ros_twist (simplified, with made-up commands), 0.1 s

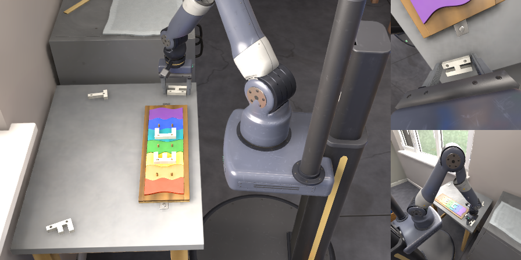R 354 -235 866, -1 0 -100, 100 3 -1, 73. Base. Camera 174 1019 1921, 7 -71 -70, -100 -9 0

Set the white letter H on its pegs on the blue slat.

twist: {linear: {x: 0.000, y: 0.000, z: 0.000}, angular: {x: 0.00, y: 0.00, z: 0.00}}
gripper: {position: 0.056}
cmd_vel: {linear: {x: 0.000, y: 0.000}, angular: {z: 0.00}}
